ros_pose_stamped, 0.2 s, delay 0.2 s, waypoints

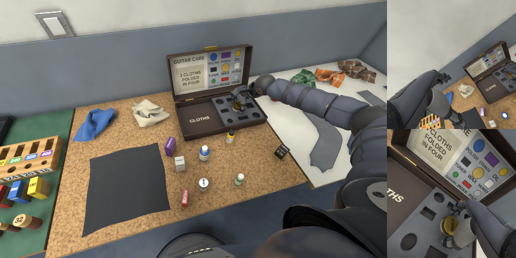R 618 -407 51, 0 0 -100, 100 -4 0, 59, tips 15 10 124, 23 83 126, 7 85 125, -10 41 65, -22 39 59. L 500 -96 558, 0 0 -100, -100 0 0, 96, tips 15 12 123, 21 -106 124, 4 -106 125, -13 -107 122, -28 -104 102. Base. Head -18 52. Camera 122 -23 625, 59 -19 -79, -31 -95 0
right_pose: {position: {x: 0.6182, y: -0.4068, z: 0.0511}, orientation: {x: -0.719, y: -0.695, z: 0.001, w: 0.001}}
right_gripper: {position: 0.0594}
right_thumb: {thumb_x: 0.0146, thumb_y: 0.0097, thumb_z: 0.1245}
right_index: {index_x: 0.0233, index_y: 0.0834, index_z: 0.1257}
right_middle: {middle_x: 0.0066, middle_y: 0.0848, middle_z: 0.1251}
right_ring: {ring_x: -0.0099, ring_y: 0.0406, ring_z: 0.0653}
right_little: {little_x: -0.0216, little_y: 0.0392, little_z: 0.0593}
left_pose: {position: {x: 0.4999, y: -0.0960, z: 0.5576}, orientation: {x: 0.707, y: -0.707, z: 0.000, w: 0.000}}
left_gripper: {position: 0.0960}
left_thumb: {thumb_x: 0.0150, thumb_y: 0.0120, thumb_z: 0.1231}
left_index: {index_x: 0.0211, index_y: -0.1056, index_z: 0.1242}
left_middle: {middle_x: 0.0040, middle_y: -0.1062, middle_z: 0.1253}
left_ring: {ring_x: -0.0126, ring_y: -0.1069, ring_z: 0.1215}
left_little: {little_x: -0.0282, little_y: -0.1044, little_z: 0.1022}
base: {forward: 0.0000, left: 0.0000, turn_left: 0.000}
head: {pan: -0.313, tilt: 0.908}

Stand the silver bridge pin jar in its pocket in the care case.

right_pose: {position: {x: 0.6182, y: -0.4068, z: 0.1011}, orientation: {x: -0.719, y: -0.695, z: 0.001, w: 0.003}}
right_gripper: {position: 0.0597}
right_thumb: {thumb_x: 0.0147, thumb_y: 0.0094, thumb_z: 0.1245}
right_index: {index_x: 0.0242, index_y: 0.0827, index_z: 0.1257}
right_middle: {middle_x: 0.0057, middle_y: 0.0845, middle_z: 0.1252}
right_ring: {ring_x: -0.0099, ring_y: 0.0407, ring_z: 0.0661}
right_little: {little_x: -0.0216, little_y: 0.0393, little_z: 0.0592}
left_pose: {position: {x: 0.5007, y: -0.0957, z: 0.5579}, orientation: {x: 0.707, y: -0.707, z: 0.000, w: 0.000}}
head: {pan: -0.311, tilt: 0.908}
